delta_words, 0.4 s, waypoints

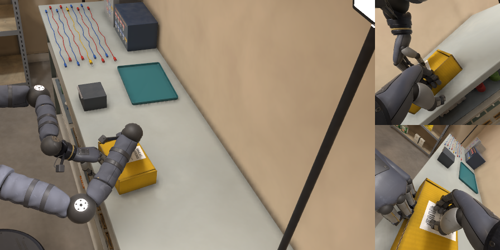R -137 1172 1201, 1 100 -1, -31 1 95, 23, tips 15 27 125, 21 65 125, 4 65 125, -12 66 121, -28 68 109. L -219 1212 1131, 32 94 8, -91 33 -23, 27, tips 15 -26 124, 21 -68 125, 4 -67 125, -12 -67 122, -27 -70 109. Base. Camera 1260, 7 64 77, 99 -10 0

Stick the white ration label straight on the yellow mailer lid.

R left 19 down 6 near 12 tipnear 1 open 1t500501500i500501500m500501500r500499500l500500500 L right 1 close 1t500500500i500501500m500500500r500500500l500500500 B500500500
